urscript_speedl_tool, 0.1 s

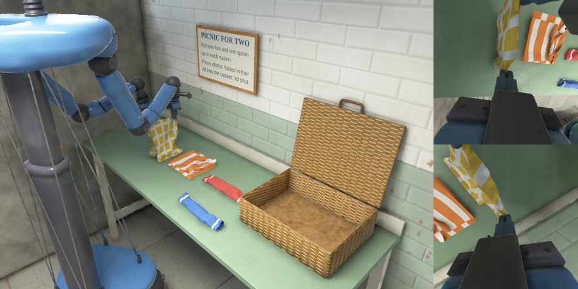R -263 746 1761, -9 96 28, -43 -29 85, 2. L -373 744 1675, 22 97 -6, 62 -19 -76, 4. Base. Camera 1772, -1 47 88, 100 3 0

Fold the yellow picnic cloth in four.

speedl(in_tool([-0.005, 0.029, -0.091, 0.00, 0.00, 0.00]), a=5) # right
rq_move(246) # right
speedl(in_tool([0.001, 0.021, -0.092, 0.00, 0.00, 0.00]), a=5) # left
rq_move(242) # left
set_base([0.000, 0.000, 0.00])
